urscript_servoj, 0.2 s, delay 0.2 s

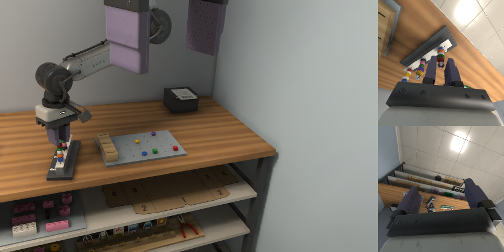R joints 76 21 -70 72 -107 99 -133, 632 -125 528, 0 0 -100, 0 -100 0, 94. L joints 10 33 -102 109 4 -74 -80, 43 111 116, -1 0 -100, 2 -100 0, 21. Torso joints 654. Base. Camera 855 -385 610, -54 73 -43, 78 62 8
servoj([1.3299, 0.3694, -1.2287, 1.2598, -1.8650, 1.7365, -2.3140]) # right
rq_move(0) # right
servoj([0.1674, 0.5791, -1.7725, 1.8998, 0.0631, -1.3002, -1.4021]) # left
rq_move(199) # left
set_torso([0.654])
set_base([0.000, 0.000, 0.0000])

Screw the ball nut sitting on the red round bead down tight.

servoj([-0.0716, 0.5893, -1.4706, 1.8999, -0.0125, -1.3055, -0.7668]) # left
